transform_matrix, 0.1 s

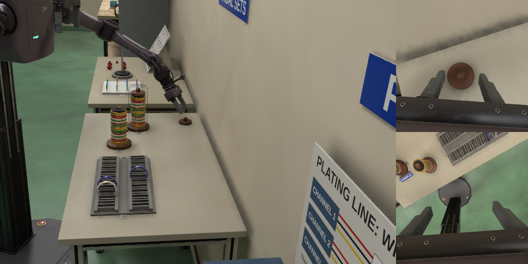R 349 -141 548, 0 0 -100, 0 -100 0, 110. L 620 464 65, 57 -1 -82, -2 -100 0, 62. Base. Camera 1223 -1625 858, -22 89 -39, 96 26 5
right matrix: 1.000 -0.001 -0.001 0.349 -0.001 -1.000 -0.002 -0.141 -0.001 0.002 -1.000 0.548; gripper: 0.110
left matrix: 0.820 -0.021 0.572 0.620 -0.016 -1.000 -0.013 0.464 0.572 0.001 -0.820 0.065; gripper: 0.062
base: 0.000 0.000 0.000

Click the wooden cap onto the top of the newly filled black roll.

right matrix: 1.000 -0.001 -0.001 0.348 -0.001 -1.000 0.000 -0.141 -0.001 0.000 -1.000 0.548
left matrix: 0.819 -0.020 0.574 0.625 -0.017 -1.000 -0.010 0.464 0.574 -0.001 -0.819 0.057
